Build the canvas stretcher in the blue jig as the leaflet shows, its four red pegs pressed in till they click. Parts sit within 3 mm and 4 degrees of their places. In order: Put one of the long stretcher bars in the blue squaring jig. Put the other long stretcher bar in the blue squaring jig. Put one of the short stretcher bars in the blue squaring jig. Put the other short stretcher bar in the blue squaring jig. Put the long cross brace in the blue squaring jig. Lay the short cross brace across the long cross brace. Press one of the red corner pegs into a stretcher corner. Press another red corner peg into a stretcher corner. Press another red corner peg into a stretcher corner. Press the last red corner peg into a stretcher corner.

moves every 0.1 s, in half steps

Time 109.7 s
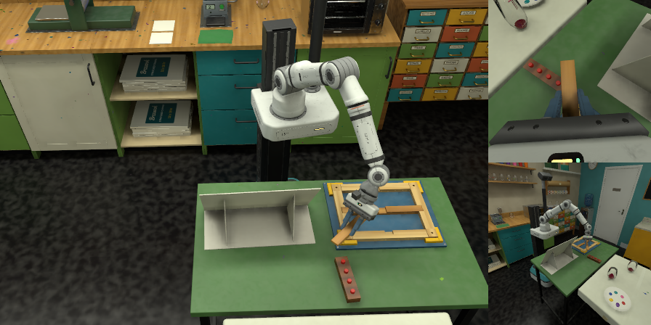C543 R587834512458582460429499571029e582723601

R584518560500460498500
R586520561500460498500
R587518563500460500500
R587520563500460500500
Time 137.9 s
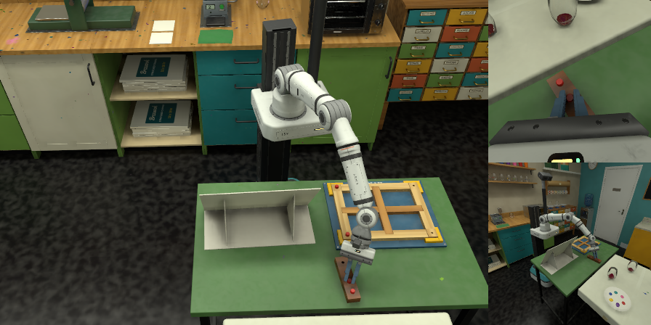C543 R586856476475577441408500539015e577756583

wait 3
R500488500
R500474502
R505456503
R516446510501496502500
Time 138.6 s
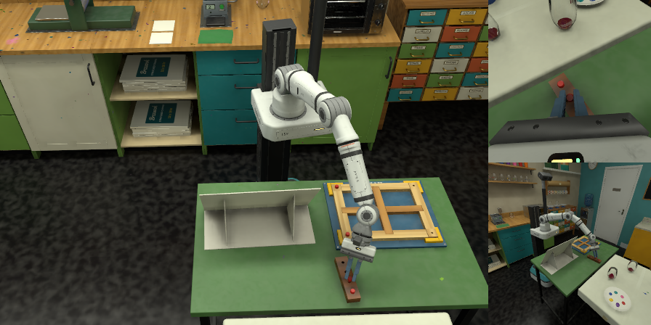C543 R587851476475577441408500539015e577753584

R541448525501492502500
R568456540500488500500
R586470551500488500500
R592480554500488500500
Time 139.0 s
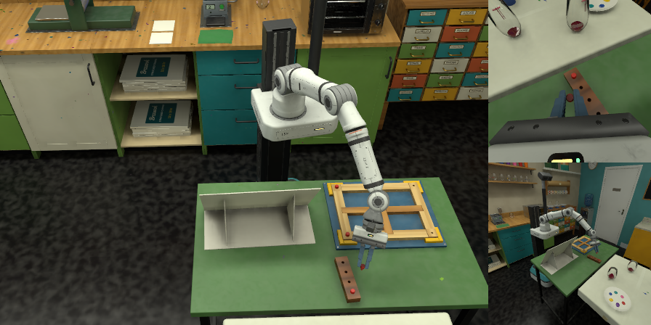C543 R597843481479577440406500533015e582743589

R593488555502488500500
R595492555502488500500
R597494558500488500500
R597496558500488500500
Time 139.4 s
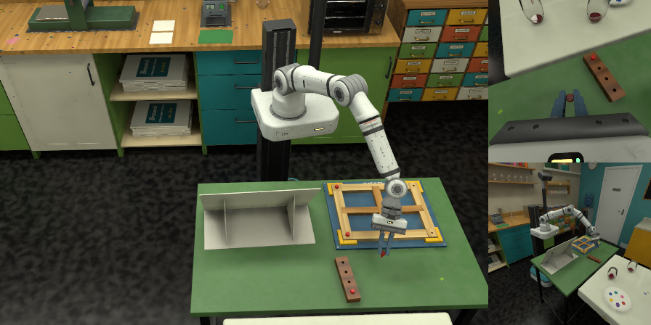C543 R619840494484577438403499524015e591739596

R595498557500488498500
R595498555500488498500
R595500555500488500500
R595502555500488500500
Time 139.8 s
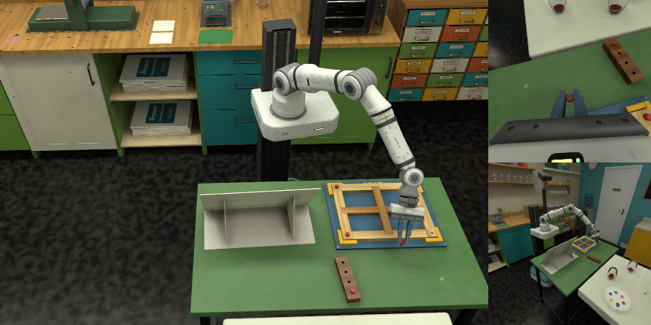C543 R636840505489577437401500517015e600737602

R595506557500488500500
R595508557500488500500
R595510555500486500500
R593514555500486500500
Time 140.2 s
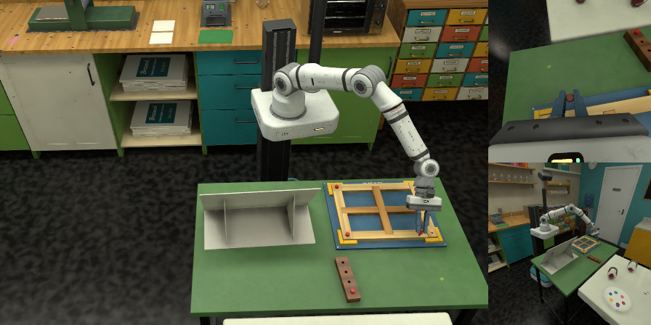C543 R658841518495577436400499507015e610740609

R584524550502488500500
R572530541500488500500
R545532526500490500500
R519528513
